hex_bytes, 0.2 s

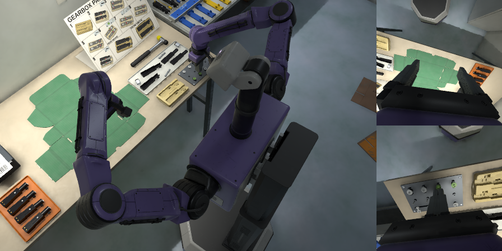R 45 1214 1018, 0 100 0, -66 0 -75, 1. L -261 950 560, 0 100 0, -57 0 -82, 94. Base. Camera 1260, 0 86 50, 100 0 0

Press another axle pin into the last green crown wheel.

800800800800800800FFF800800800800800800000800800800
